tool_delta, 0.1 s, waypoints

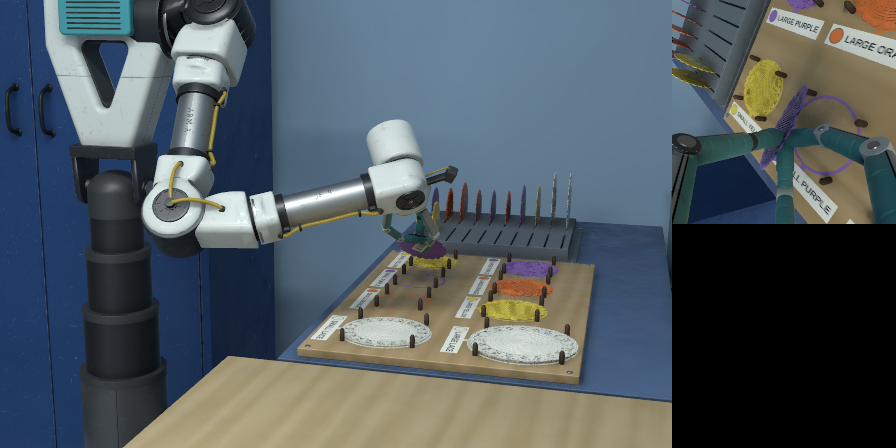R 152 417 1753, 21 66 72, -27 75 -61, 0, tips 0 -7 199, 5 4 199, -4 3 199. Base. Camera 1300, 0 22 98, 100 0 0

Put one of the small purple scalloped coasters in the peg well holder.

R504550522500500494510t500513495i486491493m514489493 B500500500
